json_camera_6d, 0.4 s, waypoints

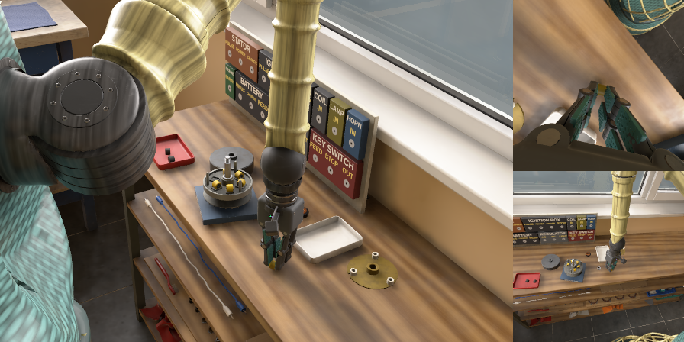R 45 176 1318, -3 84 55, -85 -31 43, 14. Base. Camera 898, 2 -84 -55
{"arm": {"position": [0.045, 0.176, 1.318], "rotation": [-0.533, 0.450, -0.717, -0.846, -0.311, 0.433], "gripper": 0.014}, "base": [0.000, 0.000, 0.000]}

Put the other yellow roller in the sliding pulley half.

{"arm": {"position": [0.033, 0.068, 1.273], "rotation": [-0.109, 0.544, -0.832, -0.994, -0.085, 0.075], "gripper": 0.012}, "base": [0.000, 0.000, 0.000]}
